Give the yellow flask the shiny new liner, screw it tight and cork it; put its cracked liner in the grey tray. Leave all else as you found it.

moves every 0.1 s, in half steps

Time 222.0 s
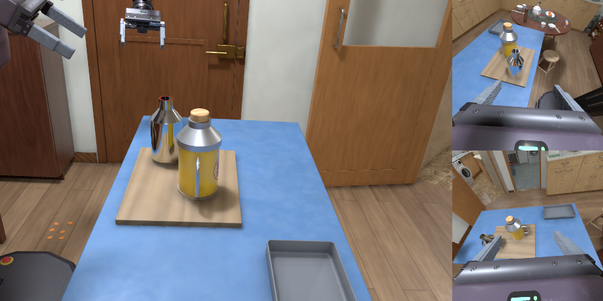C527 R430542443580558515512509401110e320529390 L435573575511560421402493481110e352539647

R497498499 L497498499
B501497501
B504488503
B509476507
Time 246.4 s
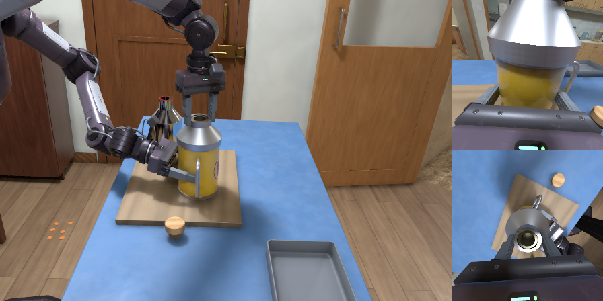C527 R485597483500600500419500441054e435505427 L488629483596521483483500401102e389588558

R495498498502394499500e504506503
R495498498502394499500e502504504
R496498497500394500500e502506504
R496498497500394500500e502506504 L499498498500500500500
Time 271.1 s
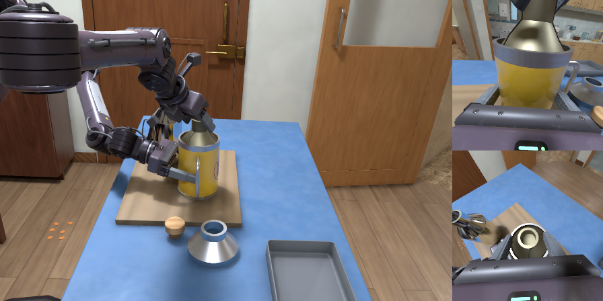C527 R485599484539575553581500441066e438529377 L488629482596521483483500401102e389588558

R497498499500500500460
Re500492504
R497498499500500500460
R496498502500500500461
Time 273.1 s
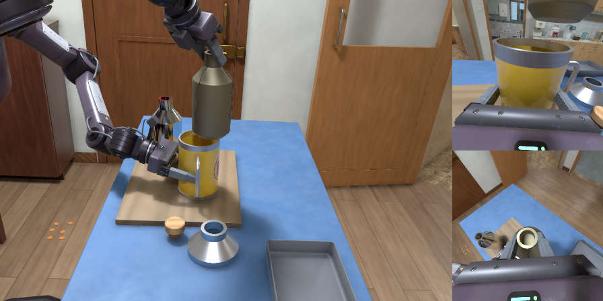C527 R494555472544576548574500432039e431511372 L488629483596521483483500401102e389588558

R567510412502532499500
R566518411500530500500
R564520412500530500500
R563524414500532500500e496510488
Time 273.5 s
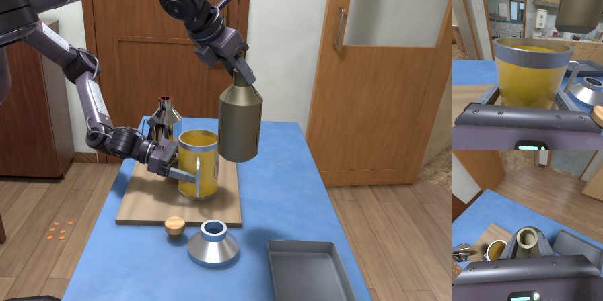C527 R510559452554575537556501417039e429514366 L488629483596521483483500401102e389588558

R563526414500532500500e499508494
R561526415499530498500e504512498
R560530413499530498500e508516502
R560532416500532500500e511516508
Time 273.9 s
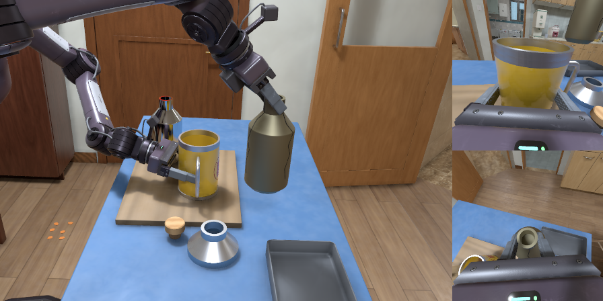C527 R525566432562575523534500406039e429517364 L488629482596521483483500401102e389588558

R558538417500532500500e513516511
R557540420499530498500e515516515
R554544422500530500500
R551548425500530500500
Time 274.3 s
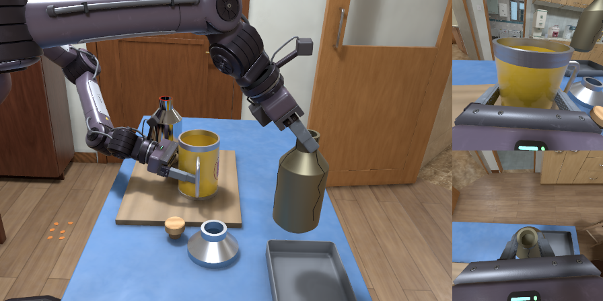C527 R539576414565576507510500401039e431521367 L488629482596521483483500401102e389588558

R542552439500524500500
R529548460499514498500
R513540482499506498500
R502532495
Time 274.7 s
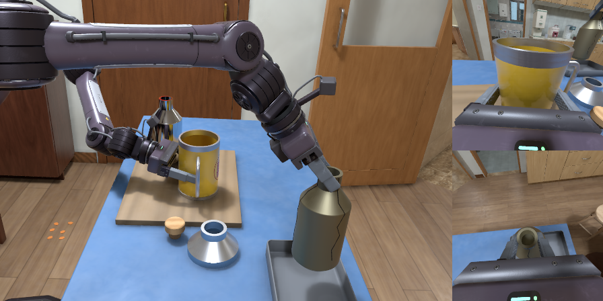C527 R546588403566575499498500400039e434526369 L488629482596521483483500401102e389588558

R496518502
R495504503
hold
hold
hold
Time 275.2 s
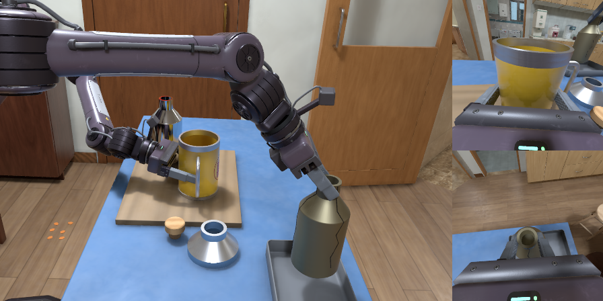C527 R546591403566575499498500400039e434527369 L488629482596521483483500402102e389588558

hold
hold
R496494505
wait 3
R496508502
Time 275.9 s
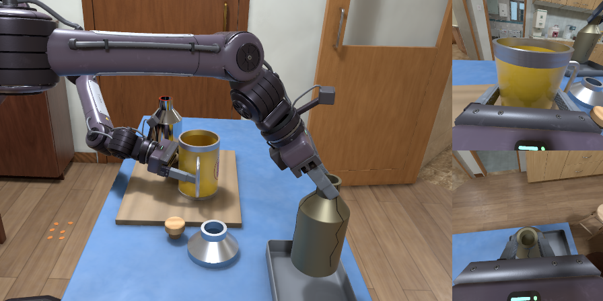C527 R546591403566575499498500400039e434527369 L488629482596521483483500402102e389588558

R496524502
R494540501
R496548500
R496538500
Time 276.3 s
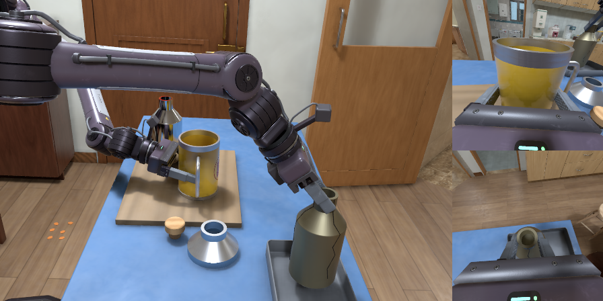C527 R546599403566575499498500400039e435531370 L488629482596521483483500401102e389588558

R495522503
R496514505
R496512502
R496504502
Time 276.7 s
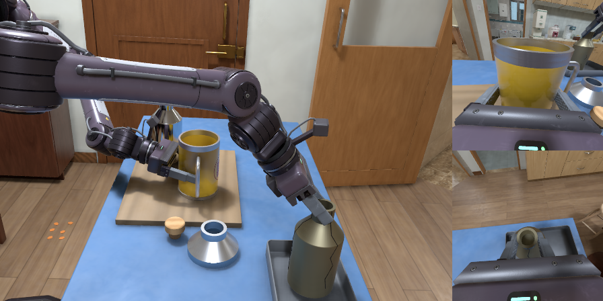C527 R546604403566575499498500400039e435533370 L488629482596521483483500401102e389588558

hold
hold
hold
R496500502500500500527
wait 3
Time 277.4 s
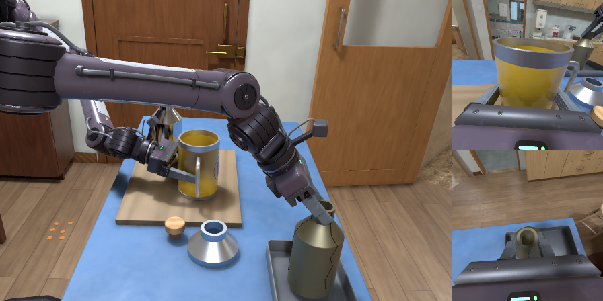C527 R546604403566575499498500400039e435533370 L488629482596521483483500401102e389588558

hold
hold
hold
hold
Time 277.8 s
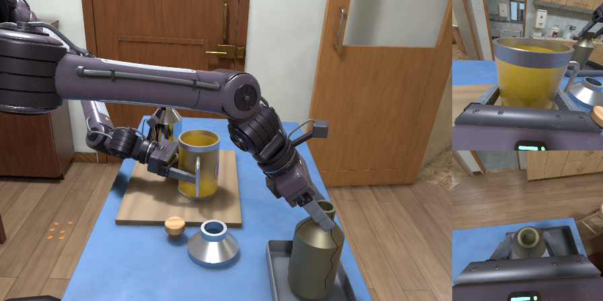C527 R546605404566575499498500400066e435533370 L488629482596521483483500402102e389588558

R494488501
R488474502
R472454511500498500500
R447438524500494500500e479468473
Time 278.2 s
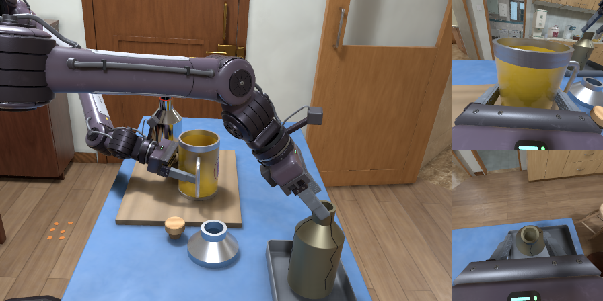C527 R542598405566575500499500400066e434531367 L488629482596521483483500402102e389588558

R430436539501488502500
R421444551499482503500
R416454563499480503500
R414464568499480503500
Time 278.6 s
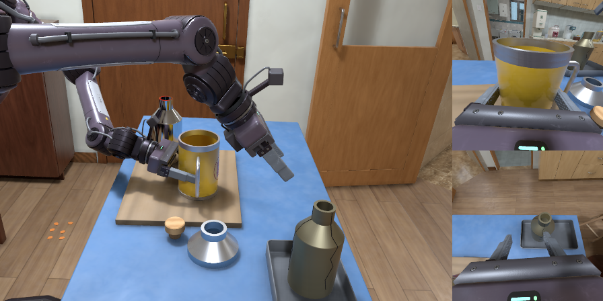C527 R525586417565576508513500401066e427525360 L488629482596521483483500401102e389588558

R416470572499478503500
R415474575497478504500
R417476578499478503500e501482506
R419482582499478503500e506484511
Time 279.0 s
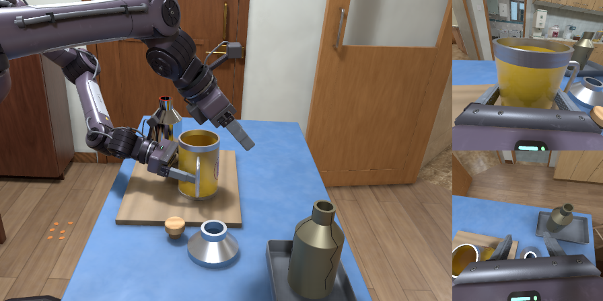C527 R507581433561577518529500404066e425522358 L488629482596521483483500401102e389588558

R422484582499478503500e512486518
R423486586499478503500e516482526
R425488590498480501500
R428492590498480501500
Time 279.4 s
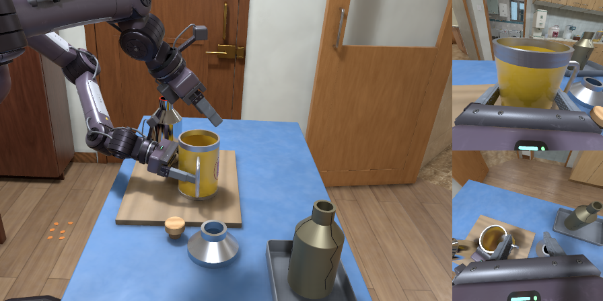C527 R490578453557578527544499410066e428518363 L488629482596521483483500401102e389588558

R431492591499478503500
R433494592499478503500
R437496595499478503500
R439498598499478503500e529482571
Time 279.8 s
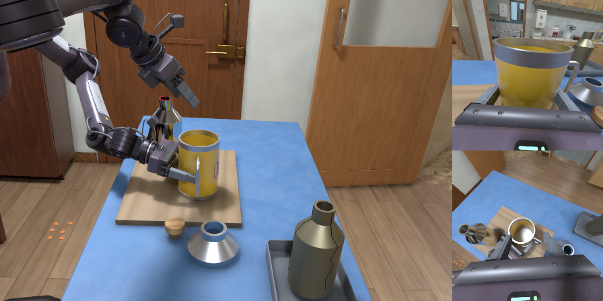C527 R476578474550579535559499419066e434515374 L488629482596521483483500401102e389588558

R443500601499480503500e527482576
R446502599499480503500e525490577
R449506600501478502500e521496577
R452510601500478500500
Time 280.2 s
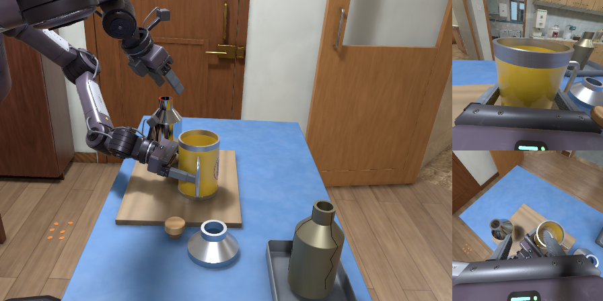C527 R465579496543580542571499430066e439512392 L488629483596521483483500401102e389588558

R456514600498480501500
R460518600499482503500
R467522588501486502500
R478526566502490499500
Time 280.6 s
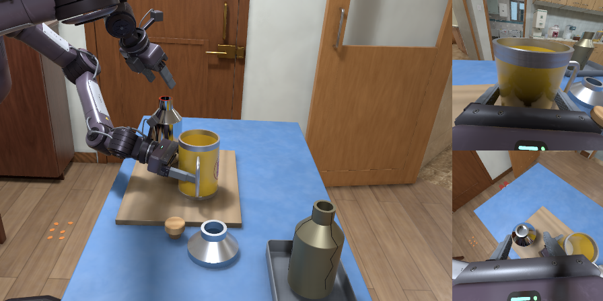C527 R457584517536581546579500439066e442514411 L488629483596521483483500402102e389588558

R489526540
R496524518
R500516504
R500506500
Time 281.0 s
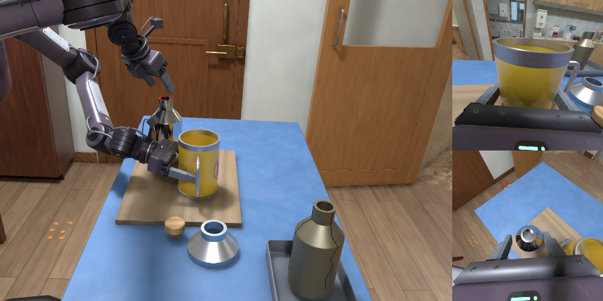C527 R457589522536581547580500440066e442517417 L488629483596521483483500401102e389588558

hold
R498498496
R498498496
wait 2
R499500494
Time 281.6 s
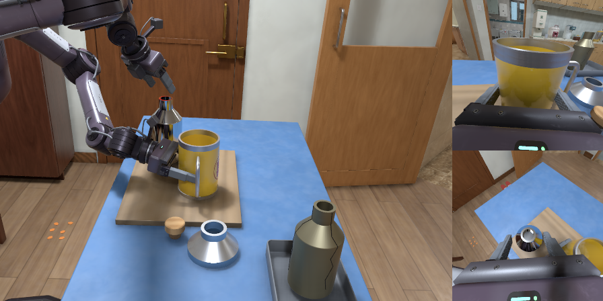C527 R457589522536581547580500440066e442517417 L488629483596521483483500401102e389588558

hold
hold
hold
R500508500
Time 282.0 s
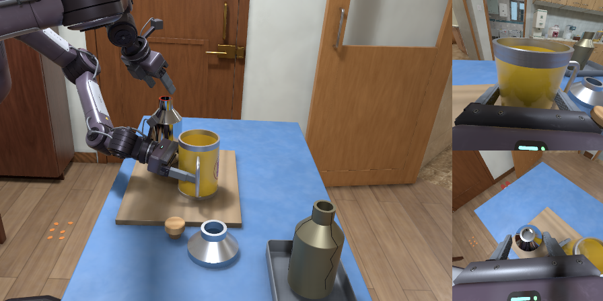C527 R457589521536581547580500440066e442517417 L488629483596521483483500401102e389588558

R502520504
R505532509
R506540511
R505536509
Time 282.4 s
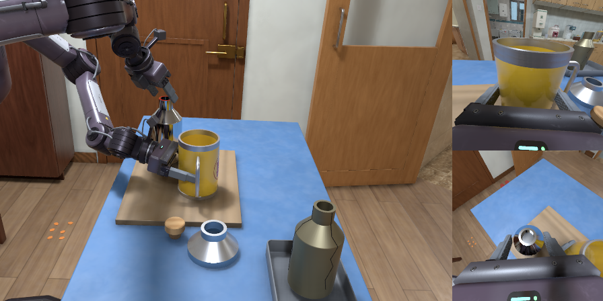C527 R459597524536581547580500440066e443521419 L488629483596521483483500401102e389588558

R503528505
R502520504
R501516502
R500510500
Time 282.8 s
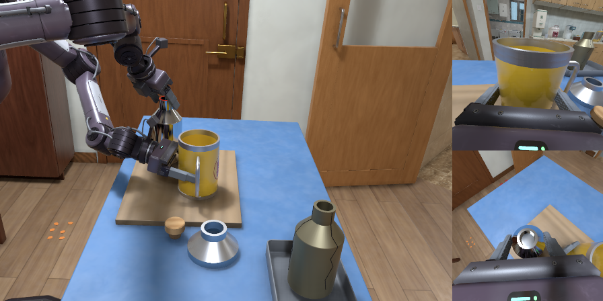C527 R460602525536581547580500440066e443524421 L488629483596521483483500401102e389588558

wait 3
R497498499500500500460
R499498498500500500460
R499498498500500500460
hold
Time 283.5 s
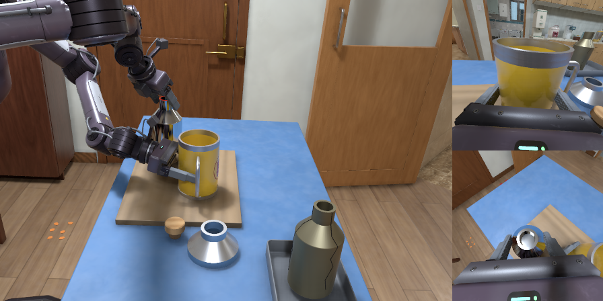C527 R460602525536581547580500440066e443525421 L488629483596521483483500401102e389588558

R496498497
R496498497500500500460
R498498496500500500460
hold
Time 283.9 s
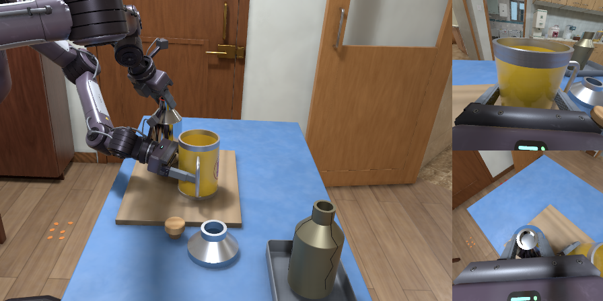C527 R460602525536581547580500440039e443525421 L488629483596521483483500401102e389588558

R498490496
R497476499e497486499
R499454498e495472498
R500430496500502500500
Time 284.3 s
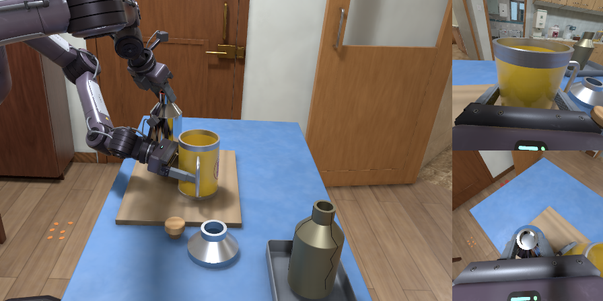C527 R460595525536581546580500440039e442521421 L488629483596521483483500401102e389588558

R508412494502506499500
R518404491502510499500
R528404485502514499500
R539408479500514500500
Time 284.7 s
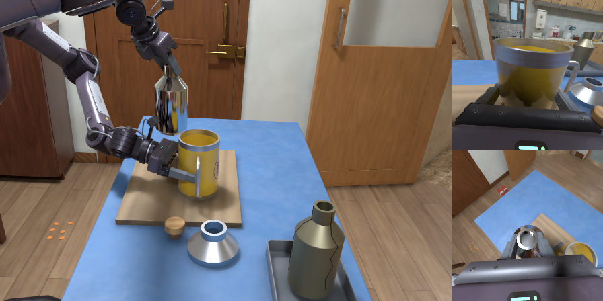C527 R465575522539581544574500433039e440512419 L488629483596521483483500401102e389588558

R547414473500514500500
R554420465502512499500
R557430454501512497500
R557440440501514497500
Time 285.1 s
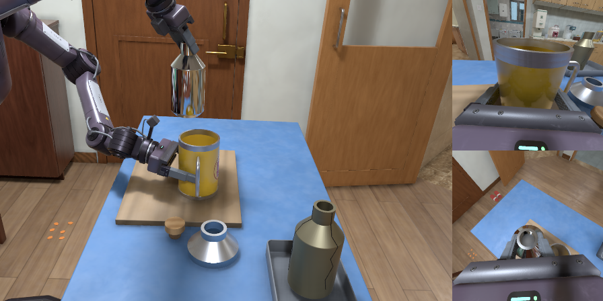C527 R477559514544581539567500426039e438505414 L488629483596521483483500401102e389588558

R550452428502514499500
R541464415500514500500e495488444
R525480407500512500500e495494435
R511498406500512500500e498508428
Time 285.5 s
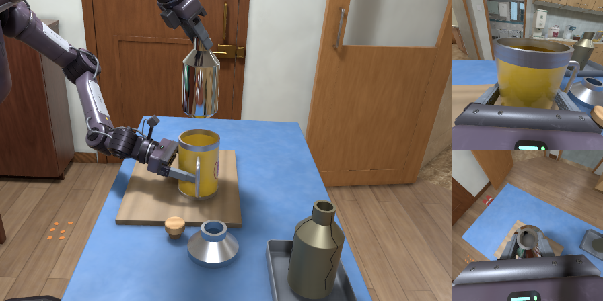C527 R486553495547581535559500420039e437502401 L488629483596521483483500401102e389588558

R504514418500510500500e498514437
R497524443500506500500
R496526466500504500500
R497522486
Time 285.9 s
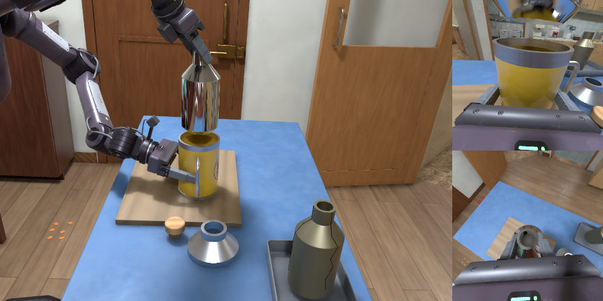C527 R486558484549581533556500417039e436506390 L488629482596521483483500401102e389588558

R495516496
hold
R497498499
R497496499
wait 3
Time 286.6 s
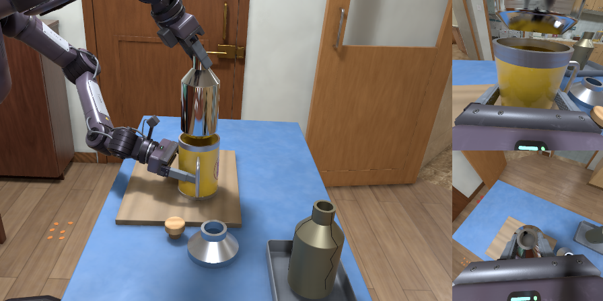C527 R486560484549581533556500417039e437507389 L488629483596521483483500401102e389588558

R496496502
hold
hold
hold
R496508497499500498500
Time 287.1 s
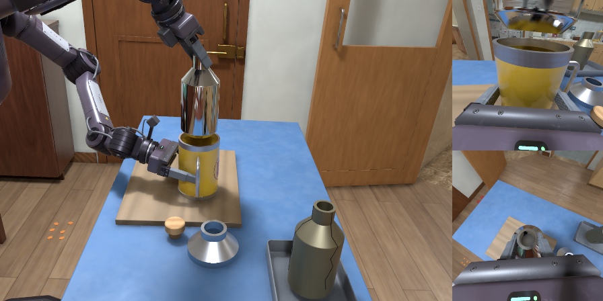C527 R486560484549581533556500417039e437507389 L488629483596521483483500402102e389588558

R496520497
R496528497
R497534499
R496550500
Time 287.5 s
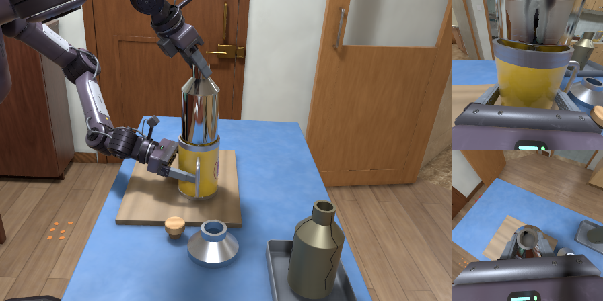C527 R486566484549581533556500417039e438510389 L488629483596521483483500401102e389588558

R497564499
R497574499
R496578497e512536501
R496576497e510534502
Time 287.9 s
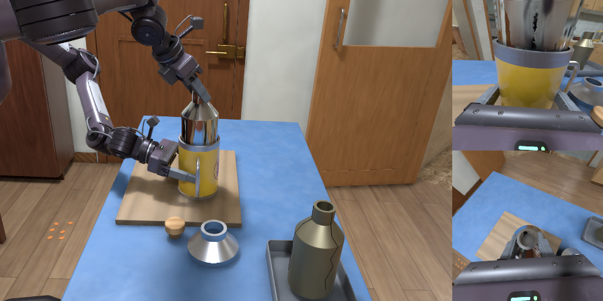C527 R486583484549581533556500417039e440517389 L488629483596521483483500401102e389588558

R496570497e509532504
R496552500e507526505
R496532500e506518506
R497520499e503512501
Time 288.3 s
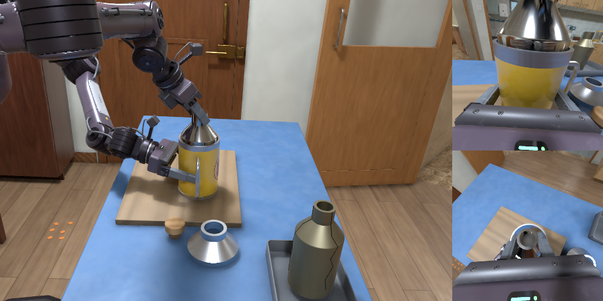C527 R486596484549581533556500417039e442523389 L488629483596521483483500401102e389588558

R497516499e503512501
R497512499e503508505
R497508499
hold
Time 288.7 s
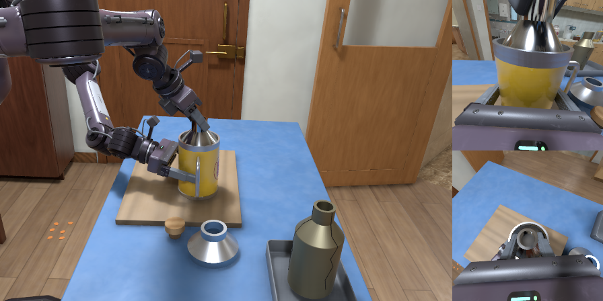C527 R486599484549581533556500417039e442524389 L488629483596521483483500401102e389588558

R496500497
hold
hold
R497502499500500500537
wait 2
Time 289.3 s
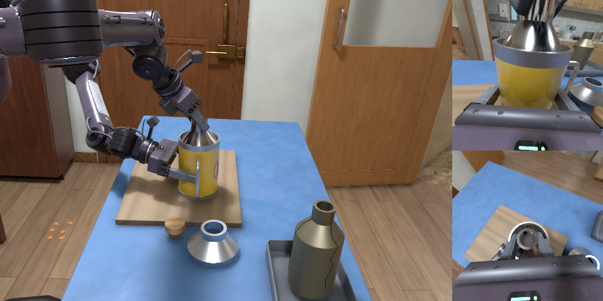C527 R486599484549581533556500417040e442524389 L488629483596521483483500401102e389588558

hold
hold
hold
hold
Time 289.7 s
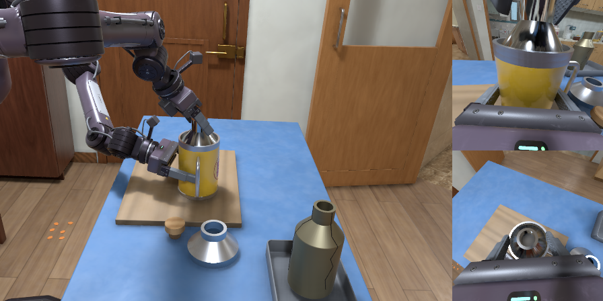C527 R486599484549581533556500417076e442525389 L488629483596521483483500401102e389588558

hold
R496488497
R492474493
R486458482496496502500
R483442464490488507500
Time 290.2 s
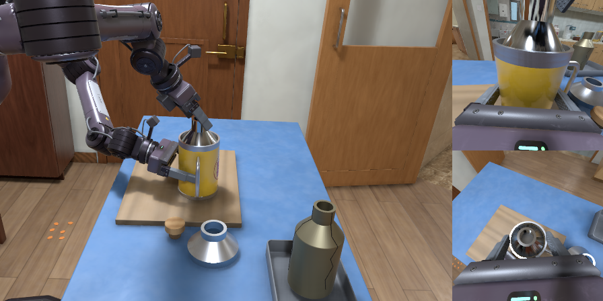C527 R484594482548581533557499418076e441522387 L488629483596521483483500401102e389588558

R489448440484482513500
R499474421481480515500
R510506408479478516500
R517532405480476518500
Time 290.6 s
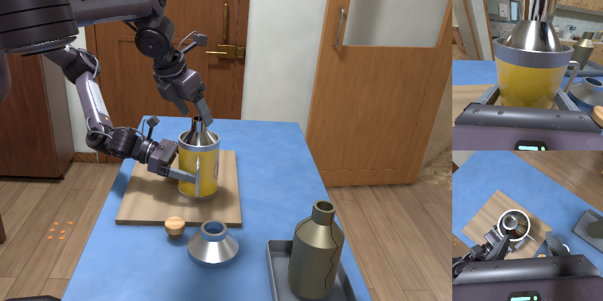C527 R484588466535590527569495428076e436518377 L488629483596521483483500401102e389588558

R521548407480476518500e491504480
R522556414478476518500
R525562419477474517500
R522568422477474517500
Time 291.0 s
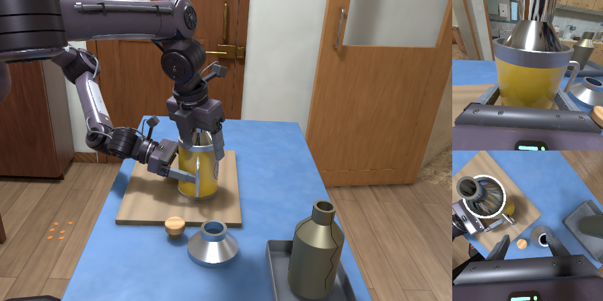C527 R490601446517597517582496443076e436520375 L488629483596521483483500401102e389588558

R520572426479476516500
R521576432479476516500
R518572445482478514500
R513560461487484509500
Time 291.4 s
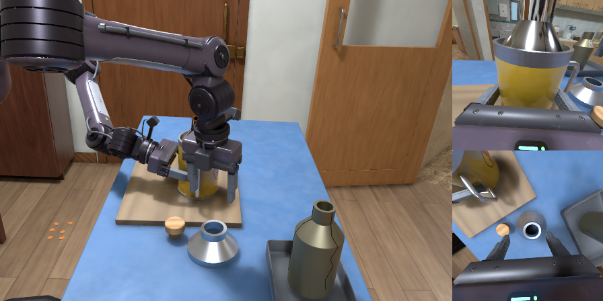C527 R495618431502600504591499460076e440524382 L488629483596521483483500401102e389588558

R506548477491492505500
R499536489
R498520496
R497506499499500498500
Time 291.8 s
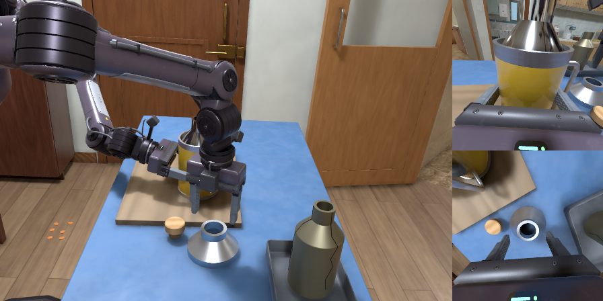C527 R496626428500600500593500463076e441528385 L488629483596521483483500401102e389588558

R498500501
hold
R498498501500500500500
hold
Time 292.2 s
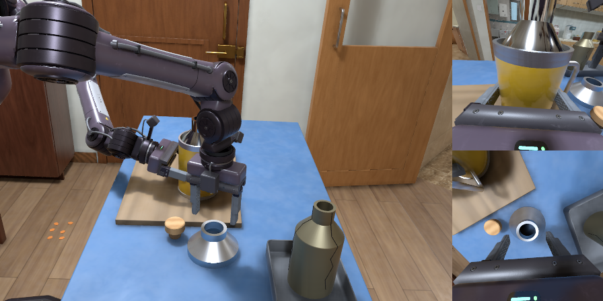C527 R496627428500600500593500463076e441528385 L488629482596521483483500401102e389588558

R496506500
R496518502
R496528502
R496534502
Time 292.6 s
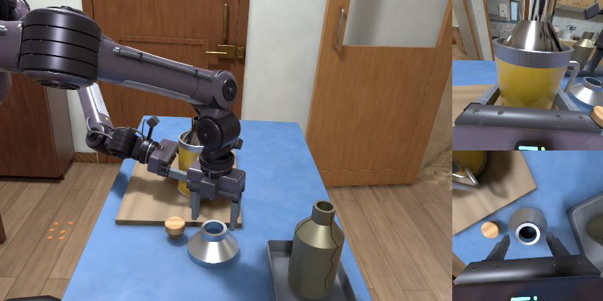C527 R496632428500600500593500463076e442530386 L488629482596521483483500401102e389588558

R498532501
R497526499
R497516499
hold
